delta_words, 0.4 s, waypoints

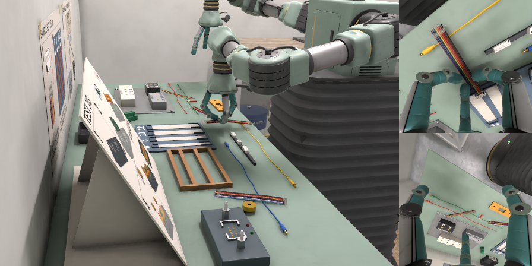R 48 277 1699, 0 100 0, 21 0 -98, 142, tips 0 -82 147, 71 41 147, -71 41 147. L 78 420 1252, 1 100 -3, 20 -3 -98, 18, tips 0 22 133, 12 -8 132, -12 -8 132. Base. Camera 446, 1 35 94, 100 -3 0

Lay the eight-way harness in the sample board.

R right 0 tipaway 0 L left 100 up 14 near 78 ccw 1 close 15t500496498i498502498m502503498 B500500500
